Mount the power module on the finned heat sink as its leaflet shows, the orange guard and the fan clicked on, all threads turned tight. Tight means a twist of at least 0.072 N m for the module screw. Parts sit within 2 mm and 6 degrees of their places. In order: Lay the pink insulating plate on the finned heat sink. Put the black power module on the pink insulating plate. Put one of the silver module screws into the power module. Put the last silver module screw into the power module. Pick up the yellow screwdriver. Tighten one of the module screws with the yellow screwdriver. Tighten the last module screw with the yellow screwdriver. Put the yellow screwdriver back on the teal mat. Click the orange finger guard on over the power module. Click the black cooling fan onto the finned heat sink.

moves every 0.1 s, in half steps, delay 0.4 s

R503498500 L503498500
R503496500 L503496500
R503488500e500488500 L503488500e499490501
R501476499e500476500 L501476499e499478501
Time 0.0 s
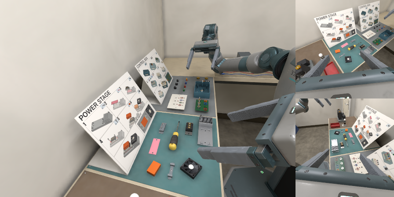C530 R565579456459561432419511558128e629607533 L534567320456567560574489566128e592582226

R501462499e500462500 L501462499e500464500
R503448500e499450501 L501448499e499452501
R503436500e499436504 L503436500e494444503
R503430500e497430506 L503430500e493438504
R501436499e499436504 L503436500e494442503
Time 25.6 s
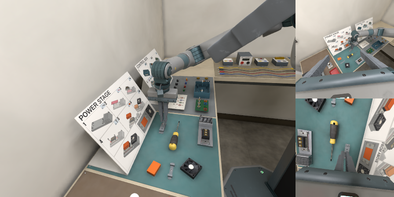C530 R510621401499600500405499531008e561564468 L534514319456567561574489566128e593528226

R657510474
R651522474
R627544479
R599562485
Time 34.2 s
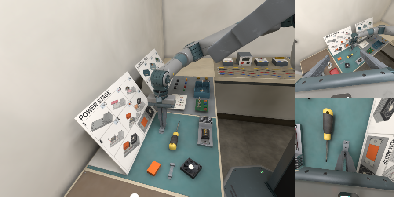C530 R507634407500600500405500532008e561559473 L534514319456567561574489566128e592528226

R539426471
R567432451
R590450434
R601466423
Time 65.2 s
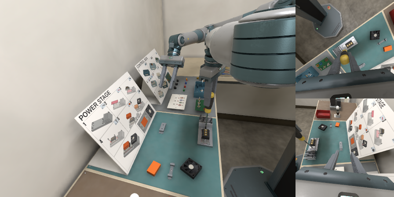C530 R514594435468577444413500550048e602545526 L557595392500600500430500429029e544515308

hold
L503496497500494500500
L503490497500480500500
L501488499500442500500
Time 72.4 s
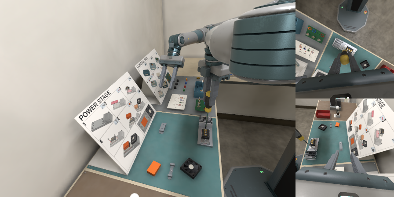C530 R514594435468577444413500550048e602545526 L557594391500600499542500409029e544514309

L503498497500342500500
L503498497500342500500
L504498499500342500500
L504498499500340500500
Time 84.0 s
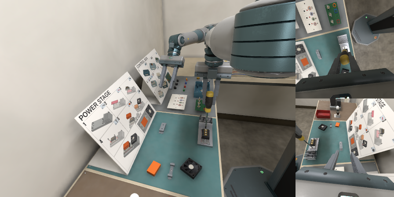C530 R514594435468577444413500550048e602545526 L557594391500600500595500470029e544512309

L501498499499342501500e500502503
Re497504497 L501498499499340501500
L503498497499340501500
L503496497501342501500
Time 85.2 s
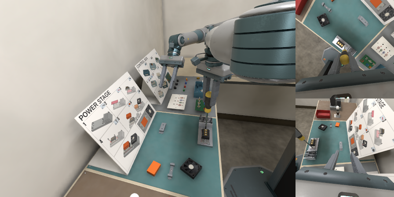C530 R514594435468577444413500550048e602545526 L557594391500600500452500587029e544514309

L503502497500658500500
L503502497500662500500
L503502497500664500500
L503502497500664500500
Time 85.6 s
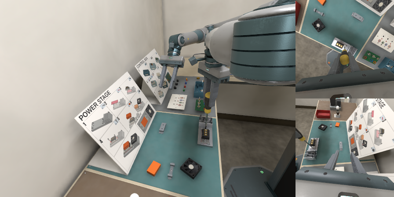C530 R514594435468577444413500550048e602545526 L557595392500600500480500598029e544515309

L501502499500664500500e500494506
L501502499500664500500
L501502499500664500500
L501502499500664500500
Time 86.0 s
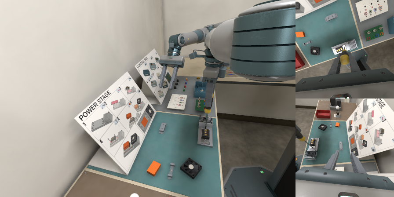C530 R514594435468577444413500550048e602546526 L557595392500600500560500580029e544513309

L503502497500664500500
L503502497500664500500
L503502497501664499500e500496497
L503502497501664499500
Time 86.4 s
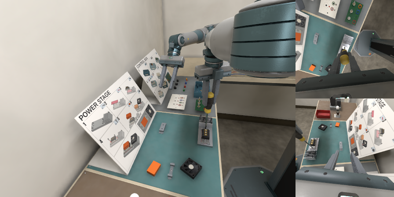C530 R514594435468577444413500550048e602546526 L557595392500600499600500507029e544512309

L501502499500662500500
L503502497500658500500
L501502499500620500500
L503502497500574500500
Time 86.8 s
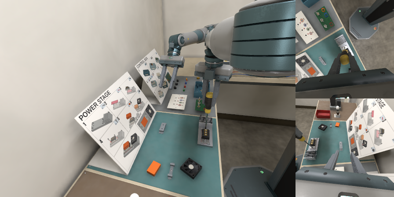C530 R514594435468577444413500550048e602546526 L557596392500600500570500429029e544512309

hold
hold
hold
hold
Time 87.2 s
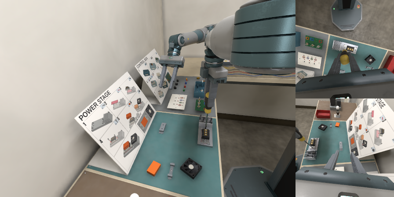C530 R514594435468577444413500550048e602546526 L557596392500600500502500400029e544511309

L503502497500540500500
L501500499500578500500
L501500499500612500500e500496503
L501500499500620500500
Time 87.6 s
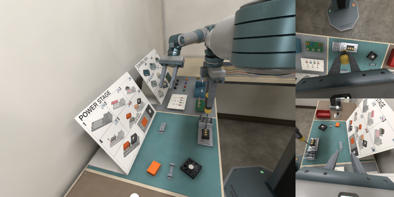C530 R514594435468577444413500550048e602546526 L557596392500600500493500400029e544511309

L503500497500592500500
L503500497500556500500
hold
hold
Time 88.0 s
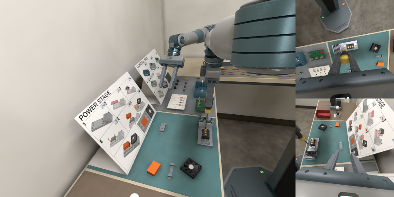C530 R514594435468577444413500550048e602546526 L557596392500600500457500410029e544511309

hold
hold
L504500499500536500500
L504502499500564500500
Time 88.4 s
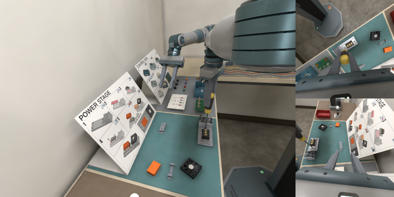C530 R514594435468577444413500550048e602546526 L557596392500600500431500428029e544510309

L504502499500566500500
hold
L503502497500522500500
hold
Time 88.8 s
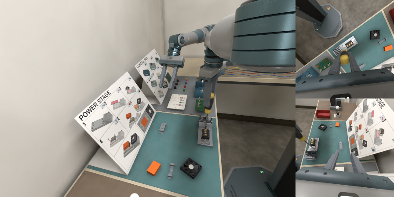C530 R514594435468577444413500550048e602546526 L557596392500600500426500433029e544510309

hold
hold
L503498497500488500500
L503494497500476500500
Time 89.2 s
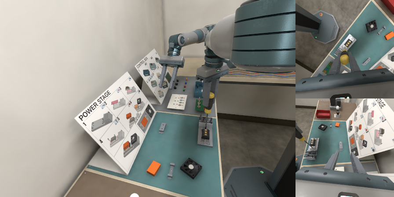C530 R514594435468577444413500550048e602546526 L557596392500600500412500452029e544510309

L503484497500476500500
L501470499500480500500
L503452497500470500500
L503442497500448500500e504456501
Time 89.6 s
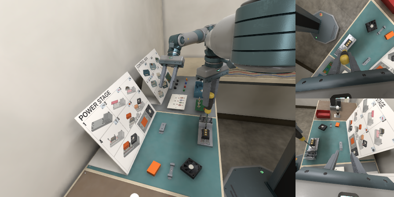C530 R514594435468577444413500550048e602546526 L557596392500600500413500451029e544510309

L503444494500414500500
L501452493500384500500
L500462489500366500500
L497468486500356500500
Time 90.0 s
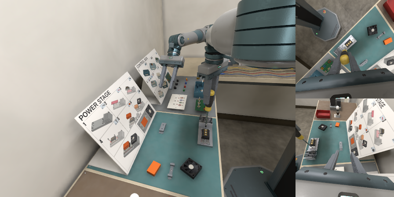C530 R514594435468577444413500550048e602545526 L557591392500600500421500439029e544509309

L496474482500354500500e504474484
L496476479500352500500e505472483
L494480475500352500500e505474477
L495484473500350500500e507474476
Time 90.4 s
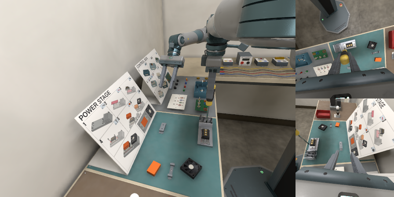C530 R514594435468577444413500550048e602546526 L557584391500600500467500405029e545502308

L494486472500350500500e507478476
L493490470500350500500e507480476
L493494470500352500500e507482473
L491496469500352500500e507482473
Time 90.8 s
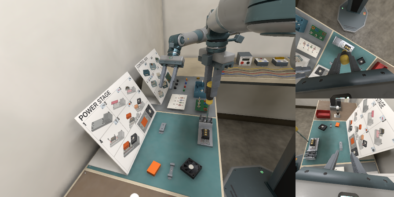C530 R514594435468577444413500550048e602546526 L556581388500600500534500406029e546498305

L491498469500352500500e507484473
L493498470500352500500e507484473
L493502470500352500500e507486476
L493504470500352500500e508482477
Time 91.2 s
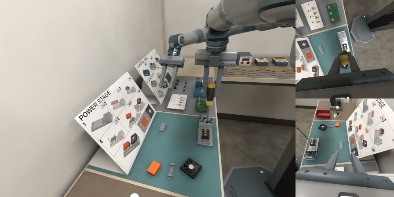C530 R514594435468577444413500550048e602546526 L554580384500600500595500468029e547494302

L493506470499350501500
L494510472499350501500
L494514475499350501500
L494516477500352500500
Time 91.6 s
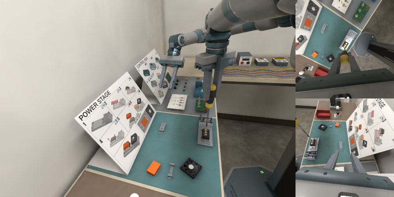C530 R514594435468577444413500550048e602545526 L553580380501600500594500535029e548491298

L497520480500352500500e503494491
L498524484500354500500
L500534489500362500500
L501542493499378501500
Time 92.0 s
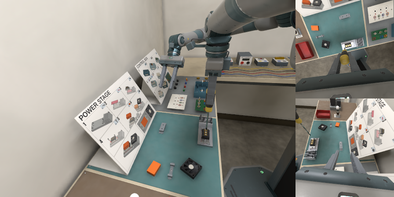C530 R514594435468577444413500550048e602546526 L551582375500600500532500595029e549489295

L503542494500414500500
L501532496
hold
L503508497
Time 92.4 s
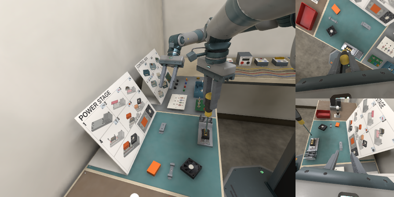C530 R514594435468577444413500550048e602545526 L551586373500600500458500591029e550488294

hold
hold
hold
L503504500
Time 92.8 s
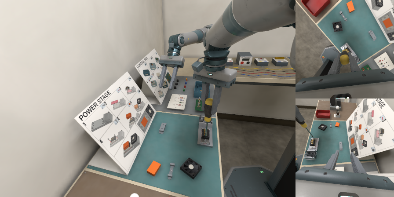C530 R514594435468577444413500550048e602545526 L550591373501600500434500575029e549491294

L503510500
L503516500499498501500
L504518499499506501500
L503514497500546500500e497510506
L503508497500594500500e499508501
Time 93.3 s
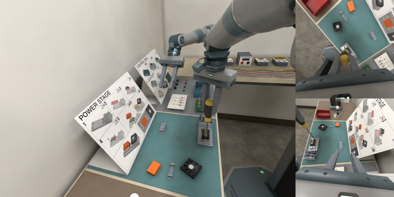C530 R514594435468577444413500550048e602545526 L551592373500600500434500575029e549491294

L501504496500632500500e499510499
L501504496501650501500
L501504496500658500500
L501504496500660500500e497514497
